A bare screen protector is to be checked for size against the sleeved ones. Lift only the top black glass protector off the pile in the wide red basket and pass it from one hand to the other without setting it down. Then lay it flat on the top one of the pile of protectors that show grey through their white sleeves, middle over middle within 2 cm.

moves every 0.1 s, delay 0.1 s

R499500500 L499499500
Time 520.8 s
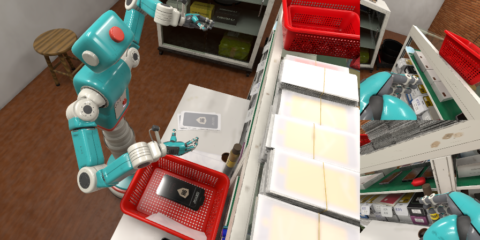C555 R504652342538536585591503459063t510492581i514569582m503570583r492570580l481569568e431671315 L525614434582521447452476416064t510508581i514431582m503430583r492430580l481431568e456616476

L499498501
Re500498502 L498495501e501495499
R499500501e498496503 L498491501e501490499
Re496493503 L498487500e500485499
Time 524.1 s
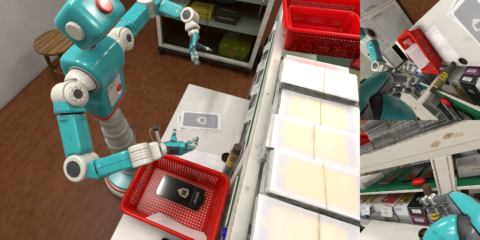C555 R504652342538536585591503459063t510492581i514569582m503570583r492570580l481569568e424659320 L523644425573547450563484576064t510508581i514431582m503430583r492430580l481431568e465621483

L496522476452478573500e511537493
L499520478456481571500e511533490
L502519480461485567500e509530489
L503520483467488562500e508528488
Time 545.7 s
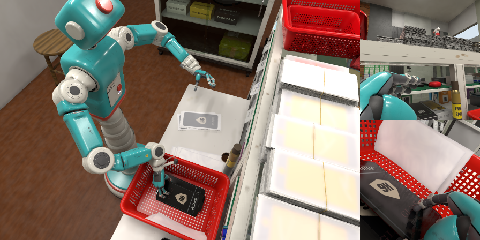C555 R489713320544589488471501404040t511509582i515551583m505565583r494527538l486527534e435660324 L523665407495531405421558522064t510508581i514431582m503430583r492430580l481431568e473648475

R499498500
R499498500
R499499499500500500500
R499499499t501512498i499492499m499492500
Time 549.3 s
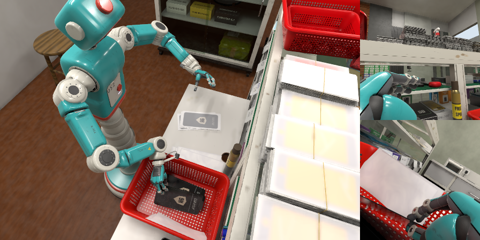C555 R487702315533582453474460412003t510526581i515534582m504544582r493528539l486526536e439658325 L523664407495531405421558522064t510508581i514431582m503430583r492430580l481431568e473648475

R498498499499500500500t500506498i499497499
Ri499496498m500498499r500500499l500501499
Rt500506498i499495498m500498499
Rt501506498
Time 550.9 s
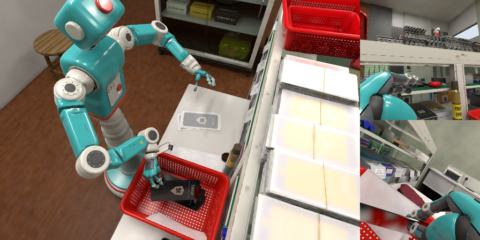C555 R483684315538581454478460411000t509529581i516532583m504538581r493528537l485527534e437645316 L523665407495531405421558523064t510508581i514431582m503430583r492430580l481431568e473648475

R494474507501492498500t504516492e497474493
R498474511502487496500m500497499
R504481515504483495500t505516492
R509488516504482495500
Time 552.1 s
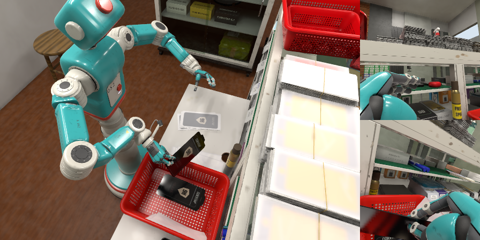C555 R494672332567574500532471410000t509529581i516532583m504539581r493529537l485527534e433633312 L523664407495531405421558523064t510508581i514431582m503430583r492430580l481431568e473648475

R517502516504482494500t506517491
R517502516504482494500t506519489i495487493m500493496
R517502516503482495500t507521487i495486493m500491496
R517502515503482495500t506515492i496490495m500495498
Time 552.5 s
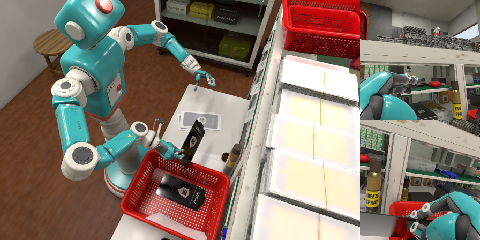C555 R502673340570568522552472419000t509529581i516532583m504539581r493529537l485527534e433636312 L523664407496531405421558523064t510508581i514431582m503430583r492430580l481431568e473648475

R517502515504482494500e504509503
R517502516504482494500t507516492i496489495m499494497e504513504
R517502516504482494500t507516491e505516506 L498500496
R516502516504482495500t506515492m499494497e506516507 L498500491
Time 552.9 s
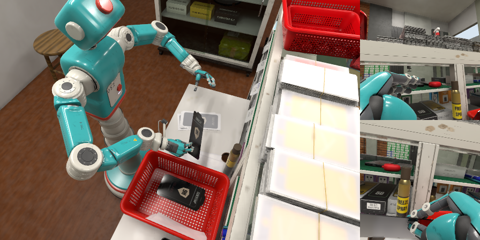C555 R510674347567561543569471434000t509529581i516532583m505539581r493529537l485527534e435639314 L523665407496531405421558523064t510508581i514431582m503430583r492430580l481431568e473648475

R514502513503484496500t507517491e506516508 L498500488
R511502511503487496500t507516492i496490495e506515508 L499501488
R506500506e504510506 L498500492
L498500497
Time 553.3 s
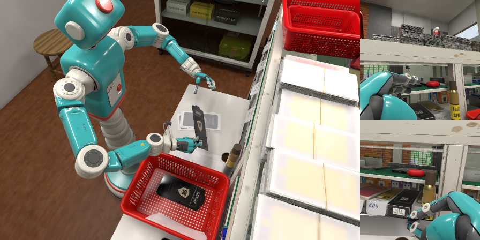C555 R516675353558554560581469450000t509529581i516532583m505539581r493529537l485527534e437645316 L523665402495531405421558523064t510508581i514431582m503430583r492430580l481431568e474650473

R499499501500499500500
hold
R499499500500500500500
L498500498499499500500t500495501i500505501m500505500r500505500l500504502
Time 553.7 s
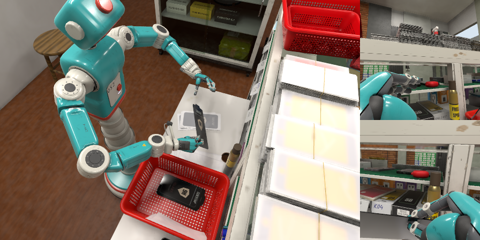C555 R517675354557554562582469452000t509529581i515533583m504539581r493529537l485527534e437646317 L523665402495531405421558523064t510508581i514431582m503430583r492430580l481431568e474650472

L495504495499496501500
L491509490498493502500t500494500i500506500m500505500r500505500
L487513486497491503500t500496500i500504500m500505500r500505500
L487515484497490503500t500496500i500504500m500505500r500505500l500505502
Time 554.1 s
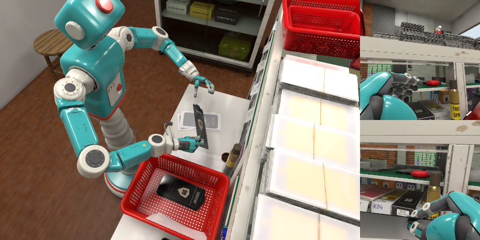C555 R517675353557554562582469451000t509529581i515533583m504539581r493529537l485527534e437646317 L522667399500529404420557517057t510502582i514436583m503435583r492435580l481435569e472654471

L489514483497491503500t500495500i500504500m500505500r500505500l500512503
L493511482498494502500t500495500i500504500m500505500r500505500
L497507481t500496500i500504500m500505500r500505500
L500505482500499500500t500495500i500504500m500505500r500505500l500504500
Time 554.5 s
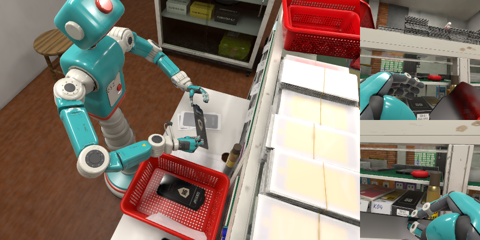C555 R517675353557554562582469451000t509529581i515533583m504539581r493529537l485527534e437646317 L518673392510525404416554505045t510497582i514442583m503441583r492441580l481445572e465666465

L500503485i500504500m500505500r500505500l500504500
Rt508515492 L500502490t500496500i500504500m500505500r500505500
L499500495t500496500i500505500m500505500r500505500l500504500
Lt500496500i500505500m500505500r500505500l500504500
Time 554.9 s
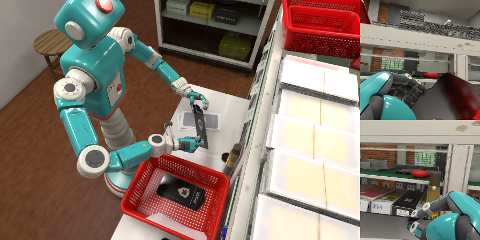C555 R517675353557554562582469451000t509529581i515533583m504539581r493529537l485527534e437646317 L519675386511526404416554504035t510492582i514447583m503448583r492448580l481450572e465670459

Lt500496500i500506500m500505500r500505500l500504500
Lt500495500i500506500m500505500r500505500l500505500
Lt500495500i500506500m500505500r500505500l500506500
Lt500495500i500506500m500505500r500505500l501506500
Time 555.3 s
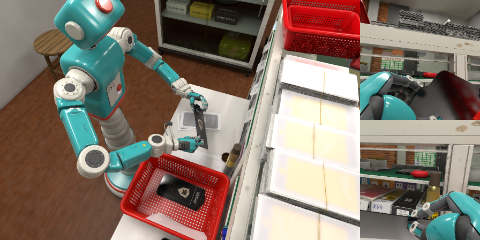C555 R517675353557554562582469451000t510529581i515533583m504539581r493529537l485527534e437646317 L519675386511526404416554504024t510487582i514454583m503454583r492454580l481455572e465670459

Lt500495500i500506500m500505500r500505500l501507500
Lt500495500i500506500m500505500r500505500l500506500
Lt500495500i500506500m500505500r500505500l500505499
Lt500495500i500507500m500505500r500505500
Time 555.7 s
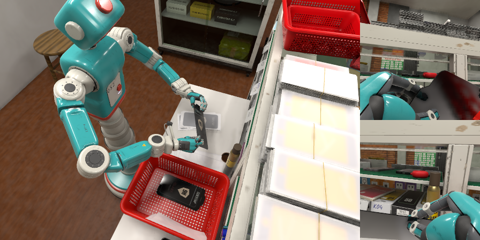C555 R517675353557554562582469451000t510529581i515533583m504539581r493529537l485527534e437646317 L519675386511526404416554504011t510481582i514461583m503460583r492460580l482463573e465670459

Lt500495500m500505500r500505500
Lt500494500i500504499m500505500r500505500
Lt500494500
Lt500495498i500503499m500501499r500506500l501504501
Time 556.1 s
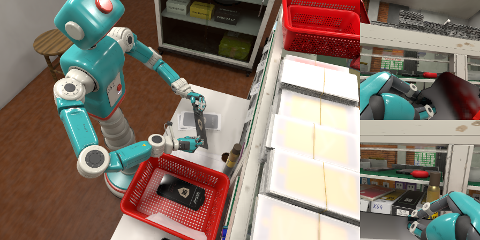C555 R517675353557554562582469451000t510529581i515533583m504539581r493529537l485527534e437646317 L519675386511526404416554504000t510476583i514467583m503466583r492466581l482466572e465670459

Lt501490495i499507497m500502498
Lt502485493i499510496m500503498r501503498
Lr501504498
Lt501485494r501503498
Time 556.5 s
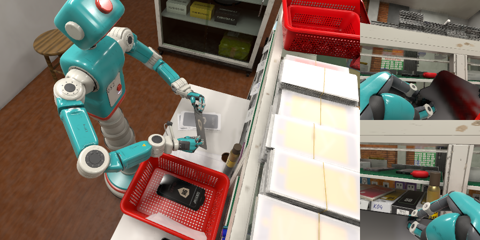C555 R517675353557554562582469451000t510529581i515533583m504539581r493529537l485527534e437646317 L519675386511526404416554505000t510475582i513468583m503468582r491470581l482470573e465670459

Lr501502499
Lr501502499
Rt507512494i498491496m499495497
Rt503505498i499496499m500498499
Rt500499500i500501500m500501500
Rt500497500i499503500m500503500
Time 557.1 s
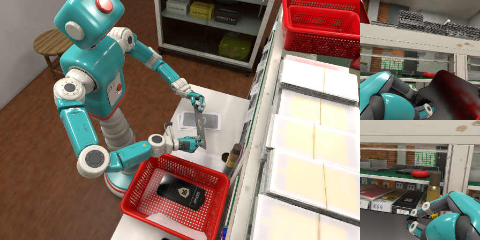C555 R517675353557554562582469451000t510529581i517533583m504539581r493529537l485527534e437646317 L519675386511526404416554505000t510475582i511468582m503468582r492470581l483470572e465670459

Rt500495500i500504500m500505500
Rt500482501i499519499m500516501r500500501l500500501
Rt500476501i500525499m500521501r500498503l501499503
Ri499520499m500514501r500497504
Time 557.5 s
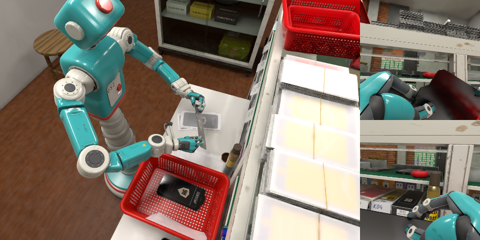C555 R517675353557554562582469451012t510521581i516540583m504546582r493529537l485527534e437646317 L519675386511526404416554505000t510475582i511468582m503468582r492470580l483470572e465670459

Rt500490500i500509500m500505500r500499504l501498503
hold
Rr500500502l500499502
Rl500500501
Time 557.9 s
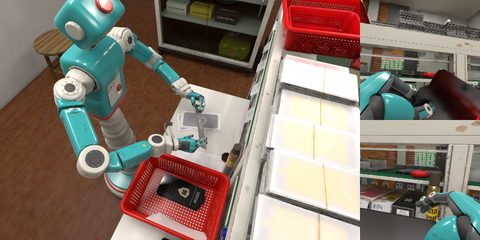C555 R517675353557554562582469451047t510503582i516560583m504560582r493527542l486525538e437646317 L519675386511526404416554505000t510475582i511468582m503468582r492470580l483470572e465670459

Lt500485494i501510496r500501500
Rr500500501
Rl500501501
Li499506498m500501499r500502499
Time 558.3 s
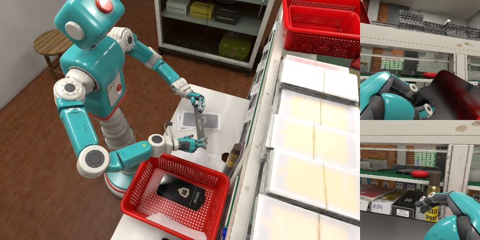C555 R517675353557554562582469451047t510503582i516560583m504560582r493526543l486525539e437646317 L519675386511526404416554504000t510475582i515469582m503468582r492470581l483470572e465670459

R498499500
R495496497
R492493493
R488490488e486498493
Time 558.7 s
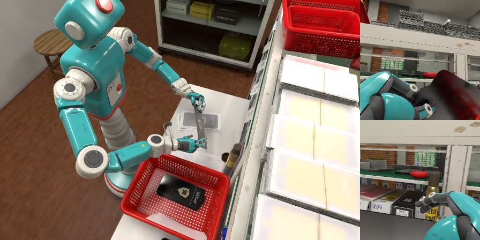C555 R516674352557554562582469451047t510503582i516560583m504560582r493527544l486526540e437646316 L519675386511526404416554504000t510475582i514468582m502468582r491470581l483470572e465670459

R485487485e482497492
R482487481500502501500 Lr501503499
R481489479500504501500
R486493485500504501500
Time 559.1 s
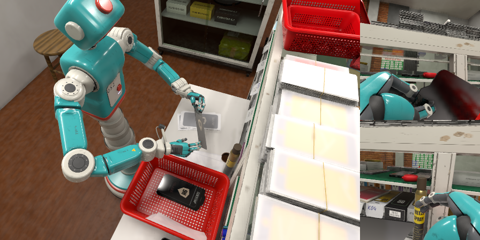C555 R510670345558554561581470450047t510503582i516560583m504560582r493527544l486526540e429643313 L519675386511526404416554505000t510475582i514468582m502468582r491470581l483470572e465670459

hold
hold
hold
hold
R487498485499506502500 L500500503504498499500
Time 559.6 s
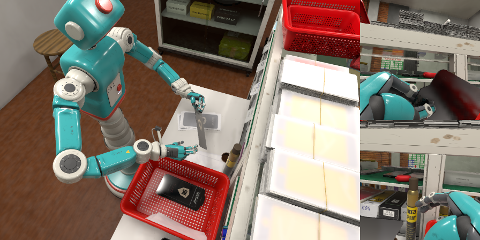C555 R507669343559555559580470447047t510503582i516560583m504560582r493527544l486526540e425641311 L519675386511526404416554505000t510475582i514468582m502468582r491471581l483470572e465670459

R476497469499512504500 L500500506509495498500t501485494i499507497r502503498
R470497462499515505500 L500500508513492497500
R470498461499515505500 L500501509515491497500
R472498464500514505500 L501502510516490496500i497506497m501500500
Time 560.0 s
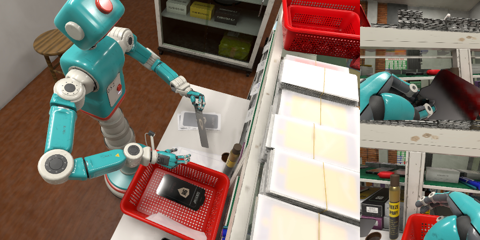C555 R500668332564558550573473437047t510503582i516560583m504560582r493527544l486526540e416637309 L519675388518536408417555505000t511475582i516469582m502468582r492471581l483470572e462672459

R475498468500513505500 L502502510517490496500
R481499476499510504500 L502502510517489497500
R487499484499507502500 L502502511517489497500t500485493i500508497m500502499r500502498
R494499493 L502502511517490496500
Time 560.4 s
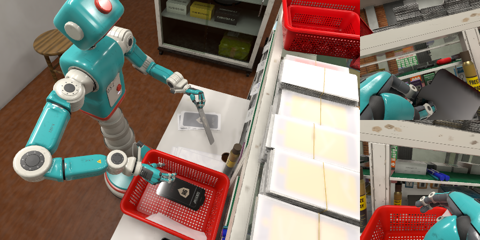C555 R490668318568563538562478425047t510503582i516560583m504560582r493527544l486526540e405632310 L521677392533555423419558507000t510475582i512468582m503468582r493471580l483470572e455676455

R498499498 L502502510517490496500
L502502510517490496500
L502502510516490497500t500485494i498506497r500501499
L502502510516490496500
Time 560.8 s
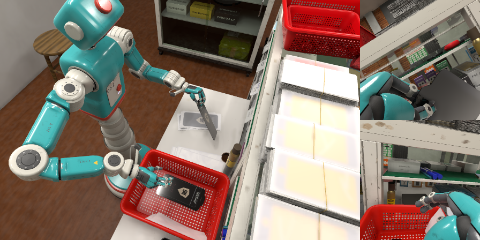C555 R488668316569563536560478423047t510503582i516560583m504560582r493527544l486526540e404632310 L522678396546569444421560510000t510475582i515468582m503469582r492471580l483470572e451679450

L502503509517490496500
L502503509517490496500i500508497
L502503509516490497500
L502502508514491497500
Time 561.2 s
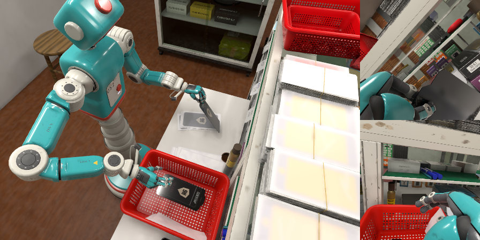C555 R488668316569563536560478423047t510503582i516560583m504560582r493527544l486526540e404632310 L524680400556577470422562513000t510475582i513468582m503468582r491470580l483470572e449681445

L502501507511493498500i499506497e502501494
L501501505507496499500e504500499
hold
hold
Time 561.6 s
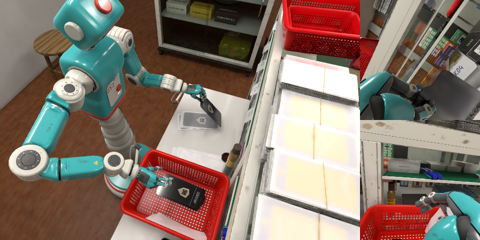C555 R488668316569563536560478423047t510503582i516560583m504560582r493527544l486526540e404632310 L525681403561579488423562515000t510475582i515469582m503469582r491470580l483470572e449681442

hold
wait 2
R499500502
L500500502
R499499502
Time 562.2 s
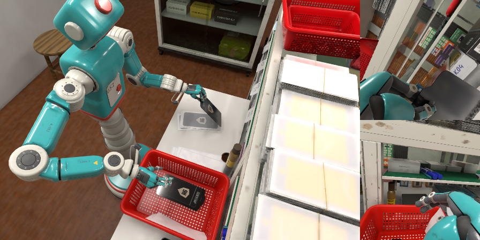C555 R488668316569563536560478423047t510503582i516560583m504560582r493527544l486526540e404632310 L525681403561579489423562516000t510475582i515469582m503469582r491470580l483470572e449681442

hold
hold
hold
L498504501
L496508500501500500500
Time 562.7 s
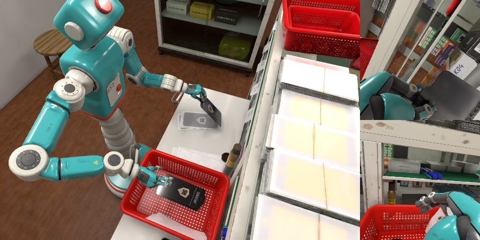C555 R488667316569563536560478423047t510503582i516560583m504560582r493527544l486526540e404632310 L525681404561579489423562516000t510475582i515469582m503469582r491470580l483470572e449681443

L495509501502499501500
L496509501502499501500e499500502
L497506501
Lt501484493i498507497m500502498
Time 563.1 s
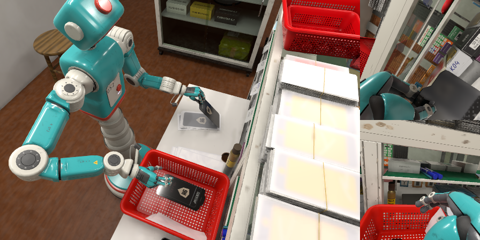C555 R488668316569563536560478423047t510503582i516560583m504560582r493527544l486526540e404632310 L523685404560580491422561516000t510475582i515469582m503469582r491470580l483470572e447681442

hold
hold
L498501501t500492498i499504499m500501500r501501500
L496503502t500501500i499500500m500500501r500501500
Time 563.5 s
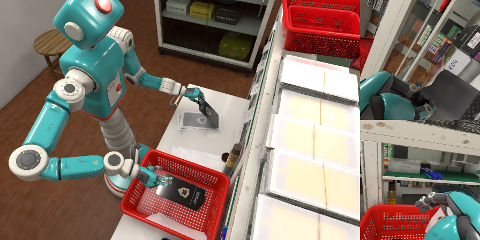C555 R488667316569563536560478423047t510503582i516560583m504560582r493527544l486526540e404632310 L523685404560580491422560516000t510475582i515469582m503468581r491470580l483470572e447681443

L493506502500500501500t500502500i500498501m500498501r500498500l499498500
L491508502t500504499i500496501m500496500r499496499l499496501e496500505
L490511502500500501500t500509499i500489501m500489500r498485501l499489501e496499508
L489513502t499519499i501475500m500481500r499478501l499476500e493499505
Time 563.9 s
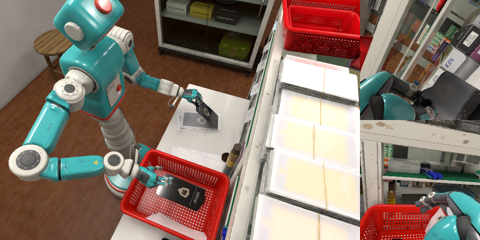C555 R488668316569563536560478423047t510503582i516560583m504560582r493527544l486526540e404632310 L520688404559580491421560517003t511479582i515467583m503466582r491467579l483469573e445681444

L489515502500500501500t499515500i500479500m500483501r500484501l499479500
L489517502500500501500i499488498m500489501r501490499
L489519502500500501500t500503500r502495499l500492498e491500501
L490520502500500501500m500498500e495499503
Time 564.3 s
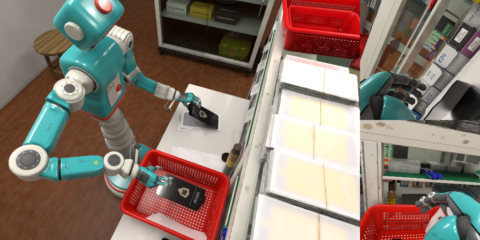C555 R488668316569563536560478423047t510503582i516560583m504560582r493527544l486526540e404632310 L516695404558581492421559517039t510495582i515446583m503447583r490447580l482449574e441681445

L492521502500500501500e496499501
L494520501500500501500e498500500
L495520501l499497499
L496519501500500501500e501500499
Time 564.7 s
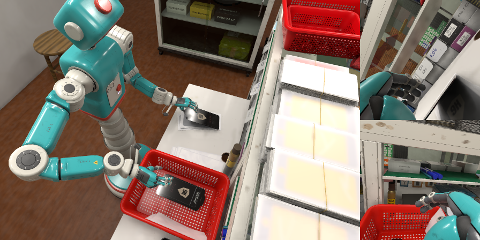C555 R488668316569563536560478423047t510503582i516560583m504560582r493527544l486526540e404632310 L513704404557582492420557517041t510496582i514446583m503446583r492445580l483446573e438681446

L497518501e504500501
L498516502500500501500e505500501
L498513502e503500499
L498509501500500501500
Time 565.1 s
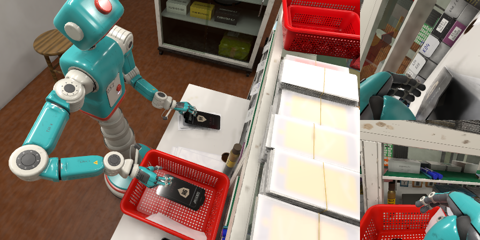C555 R488667316569563536560478423047t510503582i516560583m504560582r493527544l486526540e404632310 L512711405556583492419556517041t510496582i514446583m503446583r492445580l483446573e439681446

L495504501
L492502502
L490501502
L489500502
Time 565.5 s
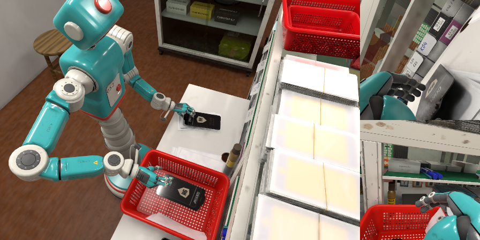C555 R488668316569563536560478423047t510503582i516560583m504560582r493527544l486526540e404632310 L510713405555583492419556517036t510492582i514446583m503446583r492445580l483446573e438681446

L489500502t500505501
L488500503t500506500l499497499e495498505
L488499503
L489499502t501508500
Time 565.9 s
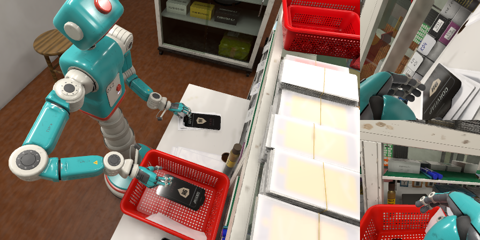C555 R488668316569563536560478423047t510503582i516560583m504560582r493527544l486526540e404632310 L505713406555583492419556517038t510494582i514446583m503446583r492445580l482446573e434680447

L493499501t500499500
Lt500496500
hold
hold
hold
